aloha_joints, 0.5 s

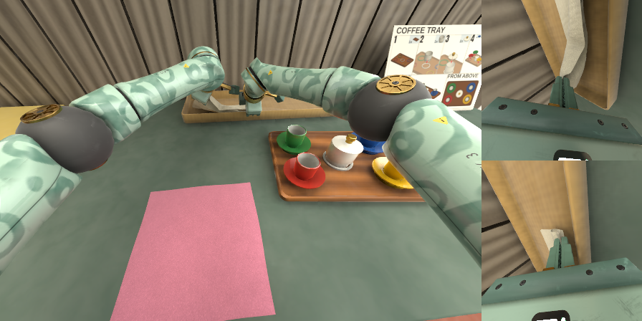R joints 121 6 -111 45 -115 60 -58, 852 -99 27, 64 0 -77, -77 -1 -64, 2. L joints 115 0 -87 43 63 -74 -44, 867 57 94, 80 12 -59, -55 52 -65, 2. Torso joints 95. Base. Head -6 46. Camera 273 -8 342, 69 -7 -72, -10 -100 0
[2.003, -0.008, -1.511, 0.752, 1.107, -1.284, -0.762, 0.02, 2.109, 0.097, -1.942, 0.777, -2.000, 1.050, -1.019, 0.02, 0.095, 0.000, 0.000, 0.000, -0.099, 0.801]

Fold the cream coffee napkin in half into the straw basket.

[2.004, -0.017, -1.511, 0.756, 1.116, -1.335, -0.724, 0.03, 2.109, 0.091, -1.944, 0.768, -1.998, 1.057, -1.023, 0.03, 0.095, 0.000, 0.000, 0.000, -0.098, 0.801]
